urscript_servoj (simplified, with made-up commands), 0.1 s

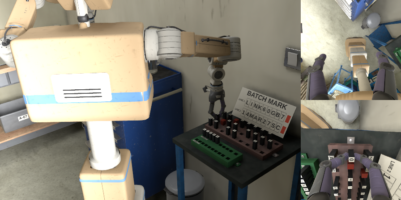R joints 65 55 -92 70 -62 -8 154, 379 -484 57, 3 -4 -100, 64 -77 5, 8, tips 0 -12 145, 0 13 146. L joints 126 4 -110 84 -76 37 -101, 398 98 388, 0 0 -100, 0 -100 0, 126, tips 0 75 146, 0 -74 147. Torso joints 706. Base. Camera -1059 -342 859, 89 11 -44, 9 -99 -8
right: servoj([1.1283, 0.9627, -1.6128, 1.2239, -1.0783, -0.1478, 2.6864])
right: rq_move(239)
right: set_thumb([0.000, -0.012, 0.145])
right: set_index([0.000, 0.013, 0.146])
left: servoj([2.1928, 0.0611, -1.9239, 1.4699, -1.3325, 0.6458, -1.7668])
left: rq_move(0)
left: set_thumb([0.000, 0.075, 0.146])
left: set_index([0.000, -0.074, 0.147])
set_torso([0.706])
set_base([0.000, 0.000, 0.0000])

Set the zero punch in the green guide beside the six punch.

right: servoj([1.1888, 1.0139, -1.5833, 1.3150, -1.1694, -0.1574, 2.7079])
right: rq_move(255)
right: set_thumb([0.000, 0.008, 0.135])
right: set_index([0.000, -0.017, 0.130])
left: servoj([2.1928, 0.0618, -1.9234, 1.4712, -1.3325, 0.6451, -1.7659])
set_base([0.000, 0.000, -0.0004])
